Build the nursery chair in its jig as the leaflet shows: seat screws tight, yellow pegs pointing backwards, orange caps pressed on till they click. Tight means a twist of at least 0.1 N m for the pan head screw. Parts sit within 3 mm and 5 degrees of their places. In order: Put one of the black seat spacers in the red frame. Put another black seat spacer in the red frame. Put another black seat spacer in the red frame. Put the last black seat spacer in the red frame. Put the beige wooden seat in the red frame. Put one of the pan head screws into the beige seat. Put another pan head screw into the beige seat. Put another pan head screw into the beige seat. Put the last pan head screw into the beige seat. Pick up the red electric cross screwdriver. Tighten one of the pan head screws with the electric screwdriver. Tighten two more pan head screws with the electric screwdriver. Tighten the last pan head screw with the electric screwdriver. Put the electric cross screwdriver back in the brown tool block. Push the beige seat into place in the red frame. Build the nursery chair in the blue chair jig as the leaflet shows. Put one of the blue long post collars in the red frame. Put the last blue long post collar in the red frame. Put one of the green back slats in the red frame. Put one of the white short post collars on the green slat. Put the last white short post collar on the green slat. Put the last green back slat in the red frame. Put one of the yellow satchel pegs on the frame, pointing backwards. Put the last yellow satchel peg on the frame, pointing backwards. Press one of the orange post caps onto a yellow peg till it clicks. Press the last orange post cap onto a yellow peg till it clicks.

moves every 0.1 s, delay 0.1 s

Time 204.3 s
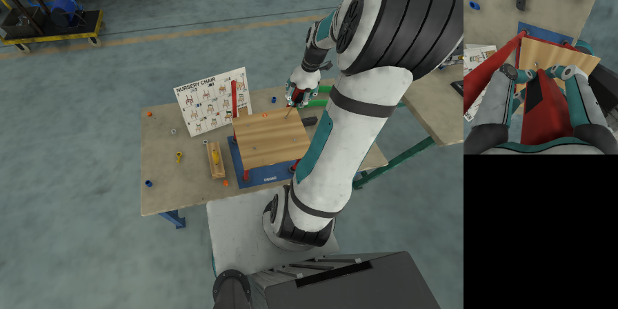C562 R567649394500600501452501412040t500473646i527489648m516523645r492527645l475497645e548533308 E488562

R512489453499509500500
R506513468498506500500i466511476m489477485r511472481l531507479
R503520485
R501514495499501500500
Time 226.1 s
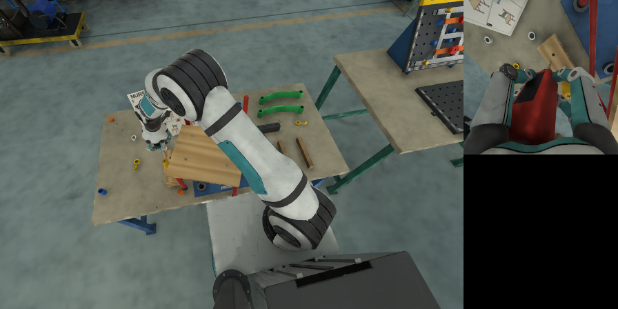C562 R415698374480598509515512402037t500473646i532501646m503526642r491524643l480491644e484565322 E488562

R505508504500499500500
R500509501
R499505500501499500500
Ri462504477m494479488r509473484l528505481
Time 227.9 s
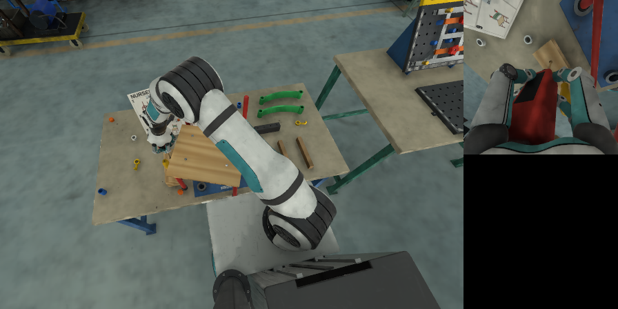C562 R417708376480598509517512402037t500473646i532501646m503526642r491524643l480491644e482571326 E488562

hold
R502498499i461503477m494480489
hold
R501499499
R501505499
R501512499
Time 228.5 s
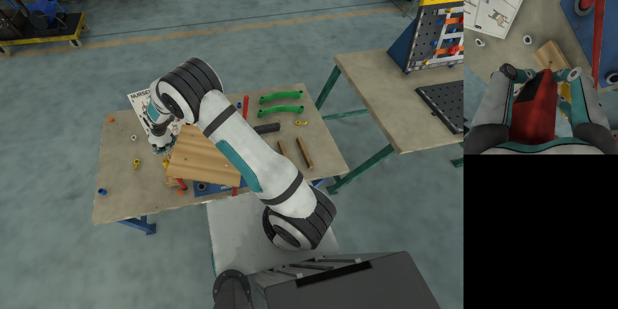C562 R417709376480598509517512402037t500473646i532501646m503526642r490523643l480491644e482572326 E488562

R501517499
R501518500
R502517500
R502513500
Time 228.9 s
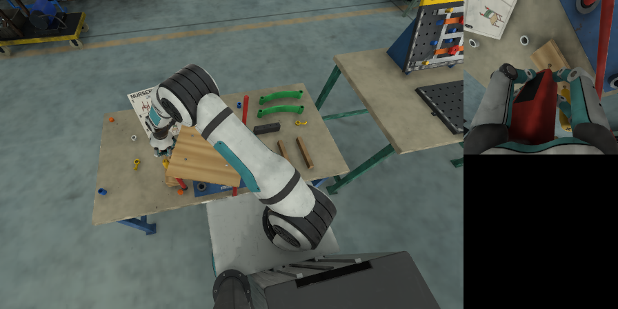C562 R417717376480598508518512402037t500473646i532501646m503526642r490523643l480491644e480577328 E488562

R501509500
R501507500
Rt499526485i462502478r511474484
hold
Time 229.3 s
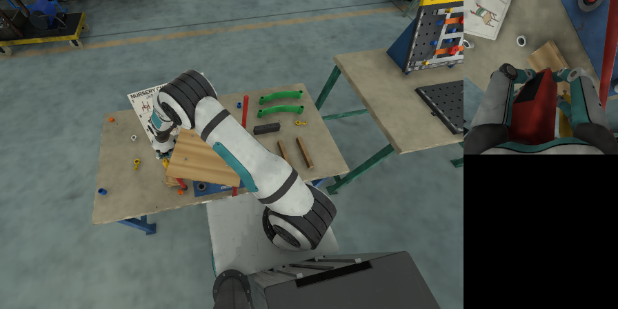C562 R417722376480598508517512402037t500473646i532502646m502526642r490523643l480491644e478581329 E488562

hold
R501499500t500514493i479502491m497490495r506486493l516503492
Rt500500499i499500500m499500500r500499500l501500500
R501498500t500499500i501500500m500501500r499500500l499500500
Rm501500500r499500500
Rt500499500i500499500r500500499
R502496500i500499500m501500500r500500499l500499500
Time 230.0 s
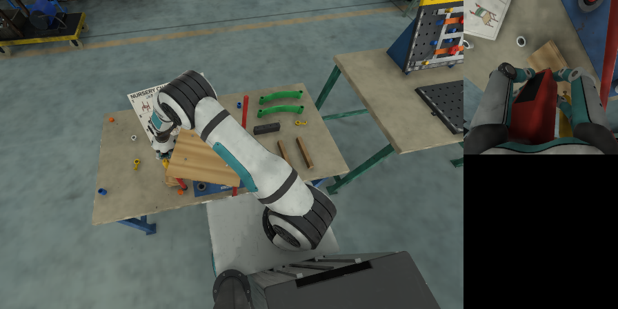C562 R417722376480598508517512402041t500471646i534502646m503528643r489525644l478491644e478581329 E488562

R502489500t500495500i504497500m504503500r497503500l496498500
R501479500t500491500i507493500m511508502r490507502l487496501
R501464499t500489500i508487500m519509502r486513503l483496501
R501453499t500488500i508488500m520509502r486511502l483496501
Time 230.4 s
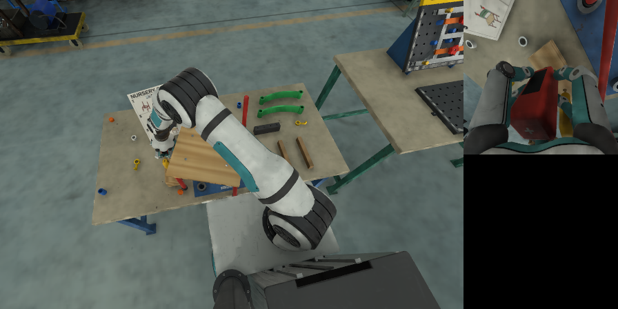C562 R417718377480598509517512402049t500466646i537499646m507532643r486528644l474489645e480578328 E488562

R501449499i505491500m514503501r492507501l489498501
R501452499t500499500i499497500m505498501r498499501l497500501
R501461497498502500500t500498500i501498500m503499501r499500501l497500501
R502470495497505501500t500497500i502498500m502501501r498501500l496499500
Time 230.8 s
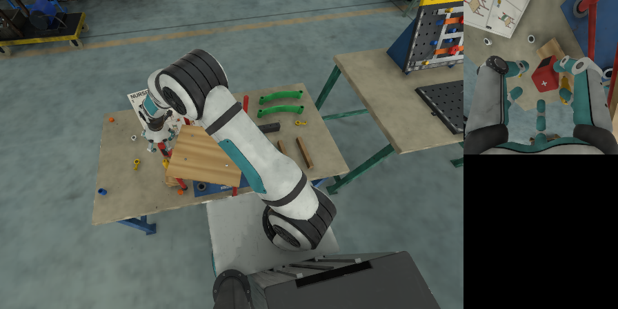C562 R417697377480598509517513402075t500455646i543487646m526537646r473538646l458486646e485565323 E488562

R500475492495510503500t500495500i505498500m503504500r497503500l495499500
R499475488492514505500t500498500i502499500m501501500r499501500l498500500
R497476486491515505500t500497500i504499500m502503500r498503500l496499500
R496476487490515506500i502499500r499502500l498499500
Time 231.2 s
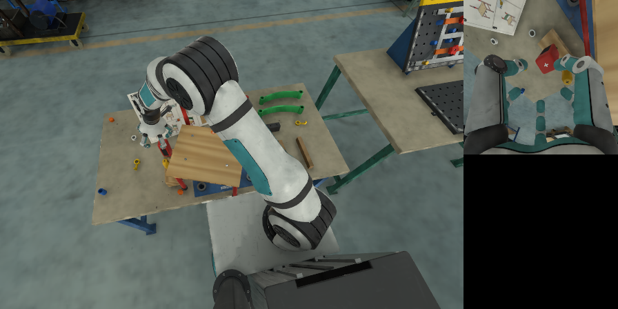C562 R416686373477597505503505400081t500452646i546485646m528539646r471539646l454485646e490557320 E488562

R495477486490515506500t500495500i505498500m503504500r497504500l495498500
R493477487490515506500t500498500i502499500m501502500r499501500l498499500
R492477486489515506500t500496500i504499500m503504500r498503500l496499500
R492477486489515506500t500498500i502500500m501502500l498499500
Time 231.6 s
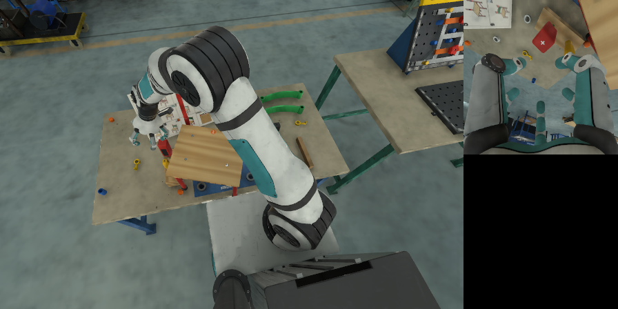C562 R413676367468595497480490402088t500448646i549484646m530542646r470542646l451484646e493552317 E488562

R491476486488514506500t500495500i505499500m503504500r497504500l495499500
R490476485488514506500t500499500i502499500m501501500r499502500l498500500
R489475485488514506500t500496500i504498500m503503500r497504500l496499500
R489475484487513506500t500499500i501499500m501501500r499501500l498499500
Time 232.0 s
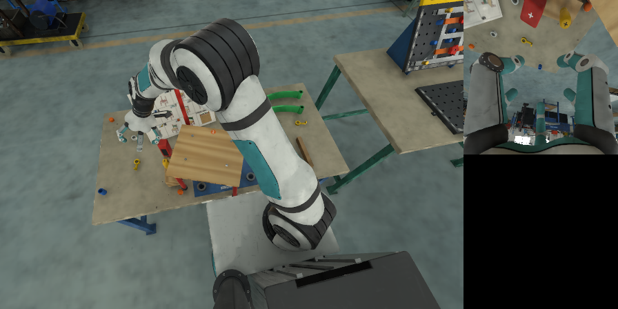C562 R408666361459590489461472412095t500445646i553483646m532545646r468545646l447483646e496548314 E488562

R488474484487512506500t500495500i504499500m503504500r497504500l495498500
R488474484487512506500t500499500i501500500m501501500r499501500l499499500
R489477485489510506500t500496500i504499500m503504500r498503500l496499500
R492482488491507505500
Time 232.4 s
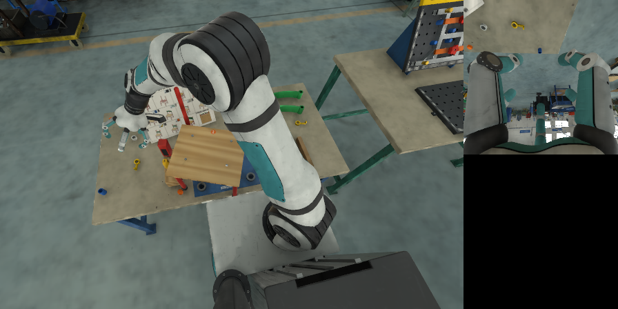C562 R402655354448584482449453429101t500441646i555482646m534547646r465547646l444482646e499545311 E488562

R496490494
R500496498498501501500
hold
hold
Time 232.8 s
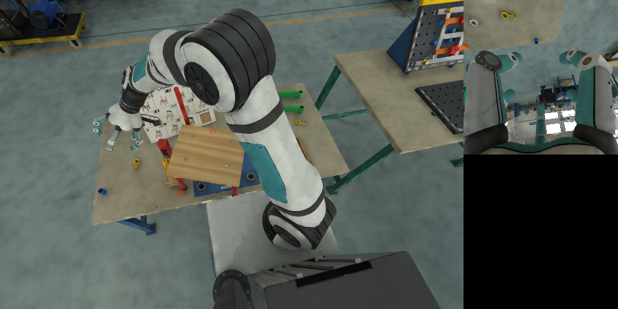C562 R399650351444580478446445436106t500439646i558481646m536550646r464549646l442481646e500544310 E488562

B498499500
B493495500
B485489500
B477483500
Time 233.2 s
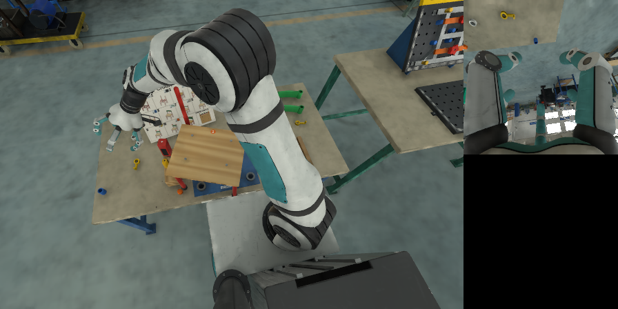C562 R400651351444580478446444437106t500439646i558481646m536550646r464549646l442481646e501543309 E488562

B470478500
B464473500
B458468500
B453465500
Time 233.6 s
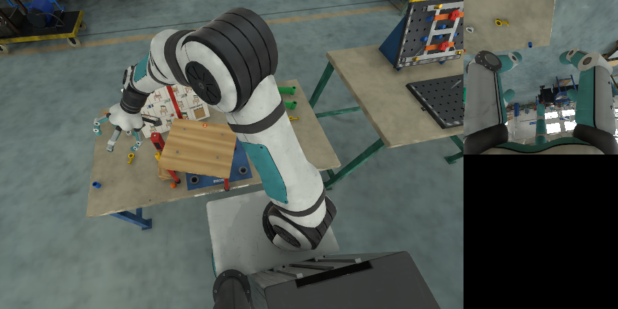C562 R400650351443579478446444436106t500439646i558481646m536550646r464549646l442481646e501543309 E488562

B449463500
B447461500
B445459500
B445459500
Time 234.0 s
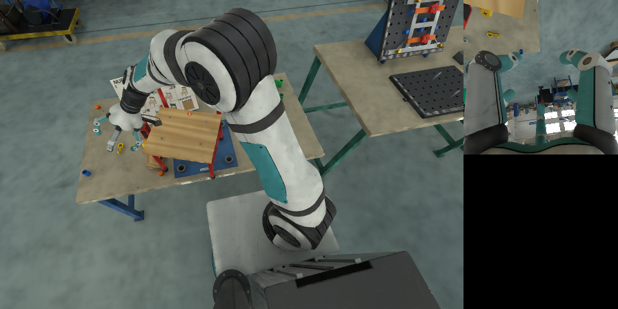C562 R400650351443580478446444436106t500439646i558481646m536550646r464549646l442481646e501543310 E488562

B446460500
B448461501
B450463501
B455467500
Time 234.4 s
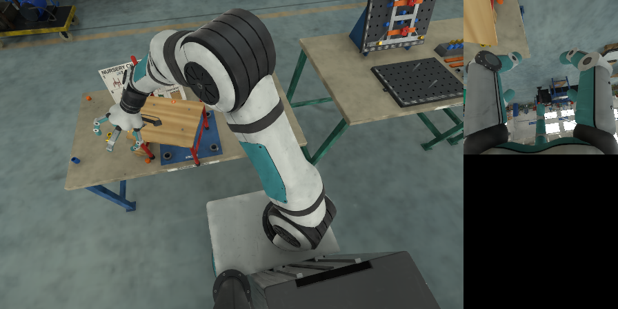C562 R399650351443580478446444436106t500439646i558481646m536550646r464549646l442481646e500544310 E488562

B460471500
B466475500
B473479500
B480485500
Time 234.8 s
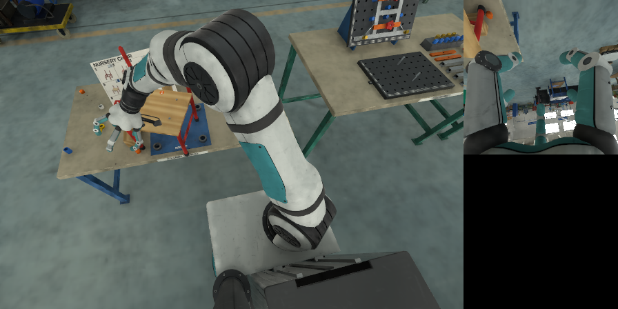C562 R399650351443580478446444436106t500439646i558481646m536550646r464549646l442481646e499544311 E488562

B488491500
hold
hold
hold
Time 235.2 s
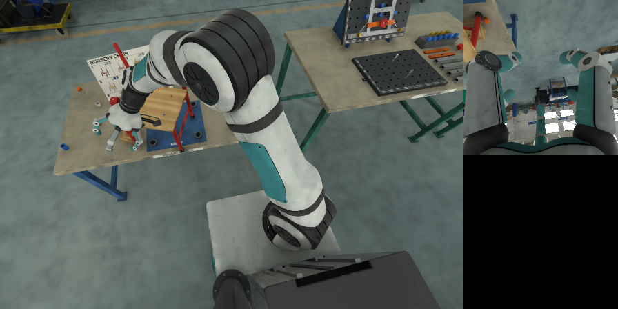C562 R399650352443579478446444436106t500439646i558481646m536550646r464549646l442481646e499544311 E488562

hold
hold
hold
hold
